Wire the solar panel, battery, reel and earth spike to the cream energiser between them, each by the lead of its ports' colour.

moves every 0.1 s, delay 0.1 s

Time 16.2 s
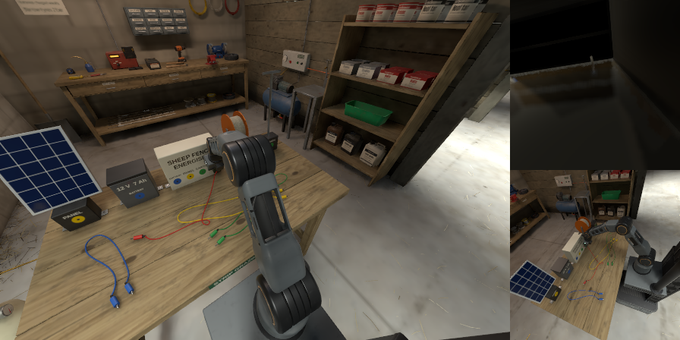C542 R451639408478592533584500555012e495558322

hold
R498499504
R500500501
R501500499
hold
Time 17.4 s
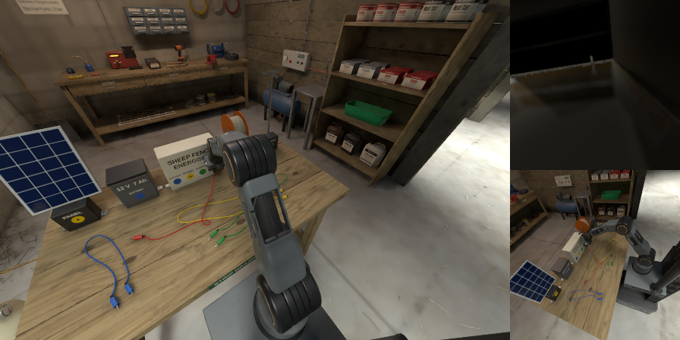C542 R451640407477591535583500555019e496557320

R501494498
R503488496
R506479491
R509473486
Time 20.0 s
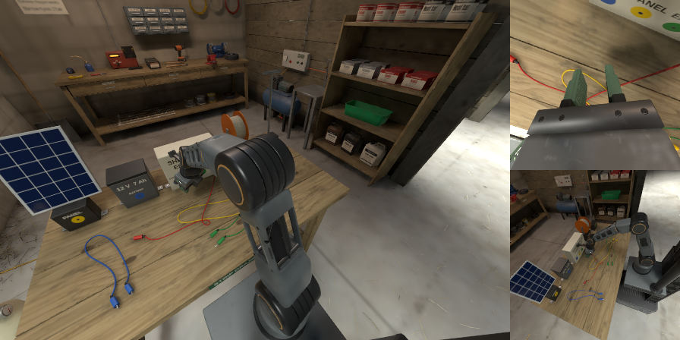C542 R430628365462591518543500590032e499545298

R465509459500480500500
R466508459500480500500
R466507459499480500500
R465508459499480501500
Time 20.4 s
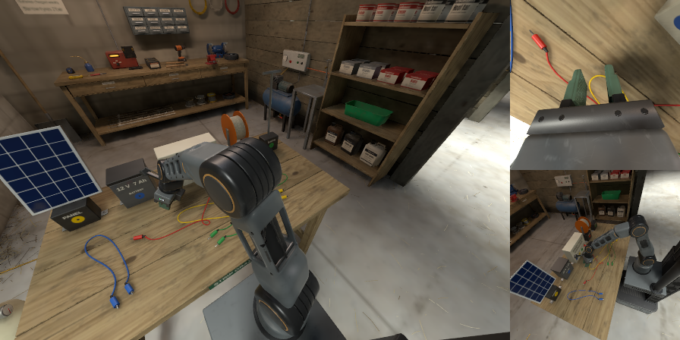C542 R415631347459591507515500599032e494546296

R465508459499480501500
R467508461500481500500
R471507465500483500500
R478505474500487501500
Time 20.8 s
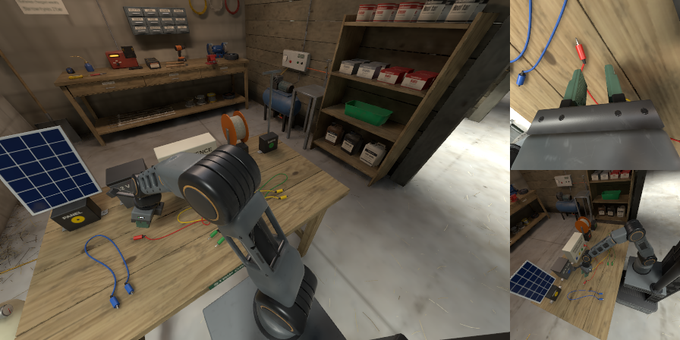C542 R401635330459591494486500599032e486548295

R486503484500492501500
R494501492500496500500
hold
hold
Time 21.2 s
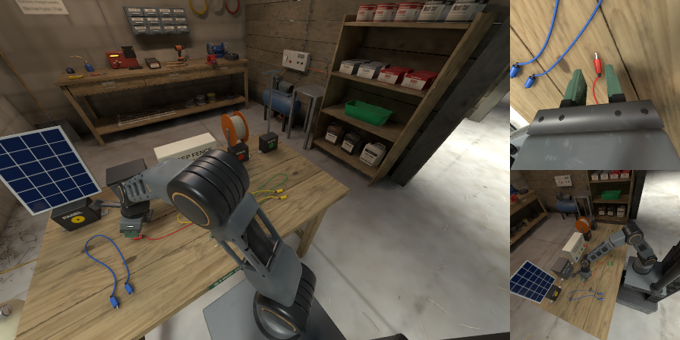C542 R395636324459591490475500597032e482550294

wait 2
R500505501
R499511501
R498518502499501500500
R498522502
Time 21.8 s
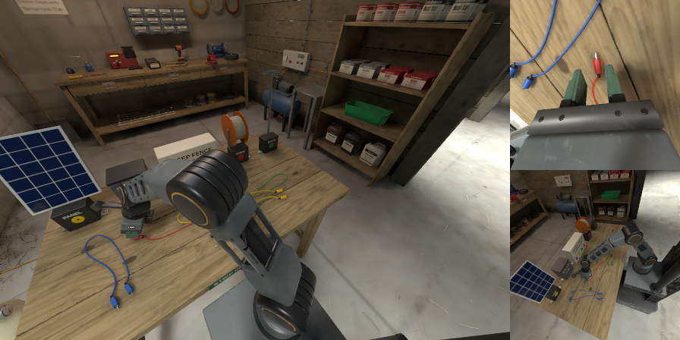C542 R395638324459591490476500597032e481551295

R499522501
R499518500
R500512500
R500507501
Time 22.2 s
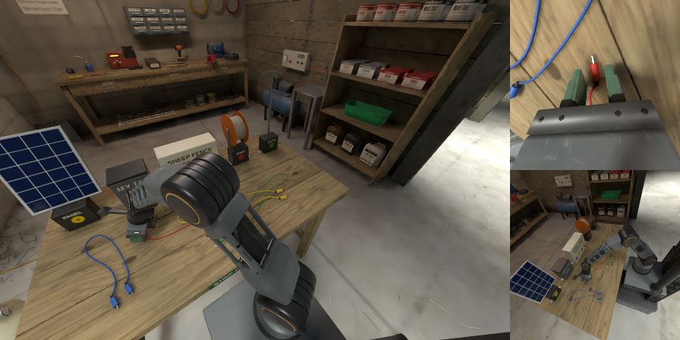C542 R395647325459591489476501597032e477554297

R501504500
hold
R500501500500500500500
hold
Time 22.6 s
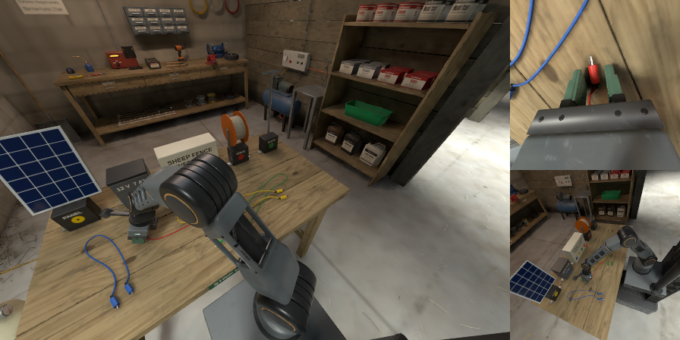C542 R395649325459591490476500597032e476554297

hold
R500501500500500500490
hold
hold
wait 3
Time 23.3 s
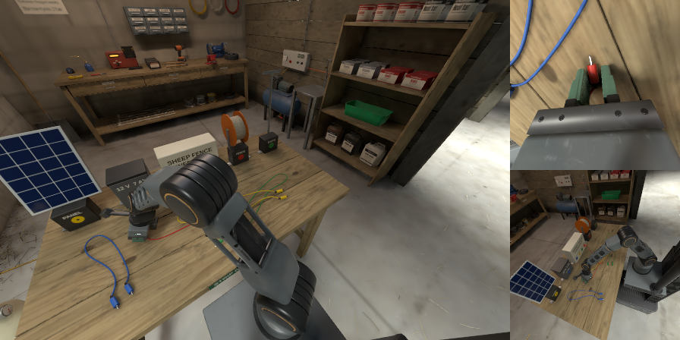C542 R395649325459590490476500597022e476554297

R500501499500500500478
hold
hold
hold
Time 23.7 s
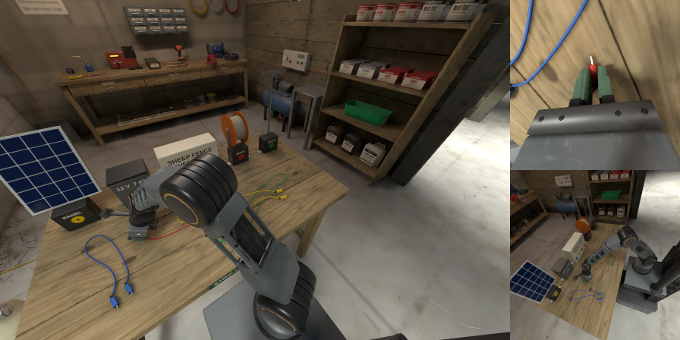C542 R395649325459590490476500597013e476554297

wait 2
R500493500
R501484502499501500500
R508473510500504500500
R518469519500508500500
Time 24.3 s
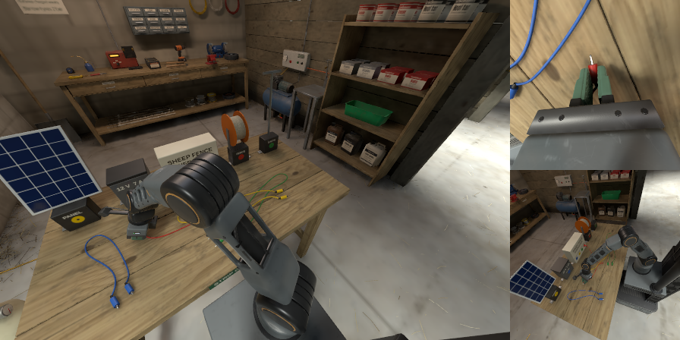C542 R395646325459590490477500597012e478553297

R528477530500512500500
R534488538500515500500
R537495542500517499500
R538495542500517499500
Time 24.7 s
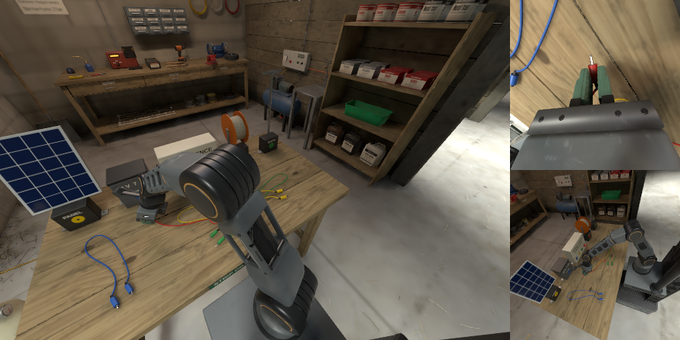C542 R405637337457590497493500600012e487548297

R539496542500517500500
R539496542500517500500
R539496542500517499500
R538496541500517499500
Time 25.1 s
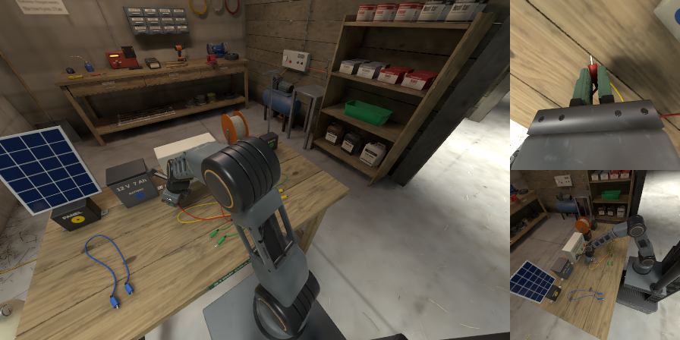C542 R422635355458590507518501598012e494546299

R538496541501517500500
R539496542501517500500
R539496542500517499500
R538496541500517499500
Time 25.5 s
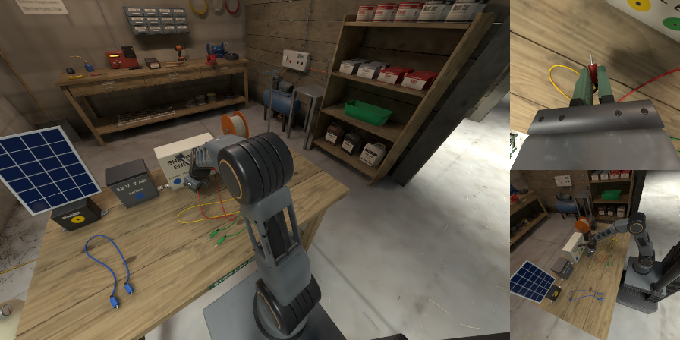C542 R438633372461590517542501591012e500546302

R538495541500517500500
R539495542500517500500
R539496542500517499500
R538496541501517499500
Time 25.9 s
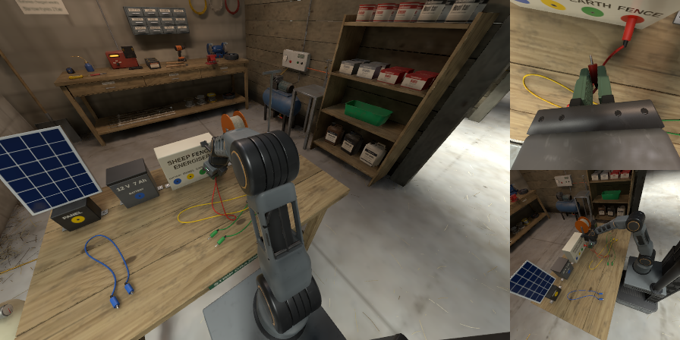C542 R455631390467591526563501578012e503547307

R537496539501516500500
R535496537500515500500
R526497528500512500500
R516498517501507500500
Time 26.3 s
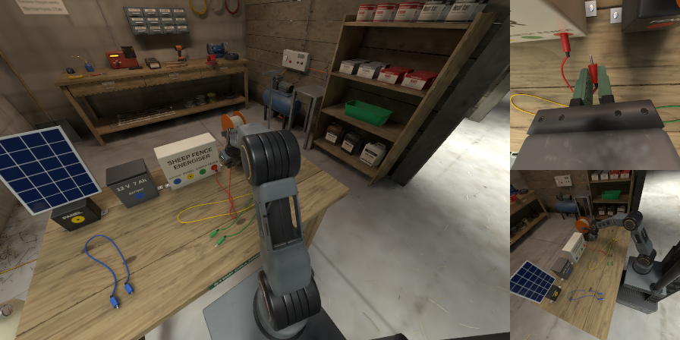C542 R471629406474591533579501561012e506550315

R508498508501503500500
R503499503500501499500
hold
hold
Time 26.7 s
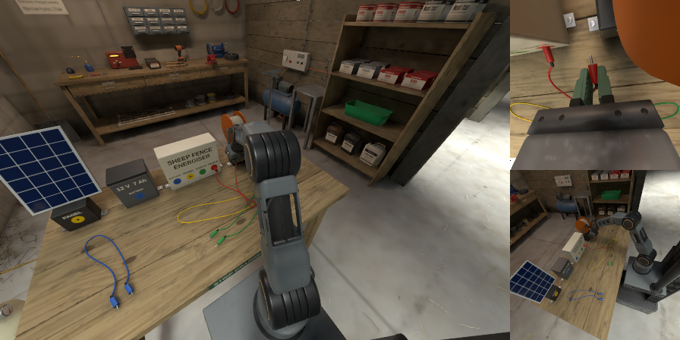C542 R476628411476591535583500555012e507552317

hold
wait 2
R504504503
R508508508
R515513514
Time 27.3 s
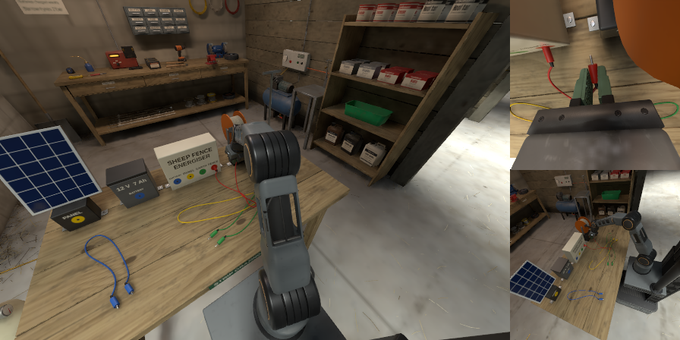C542 R476629411477591535583500555012e507552317

R520516518
R522519519
R520518519
R512513516
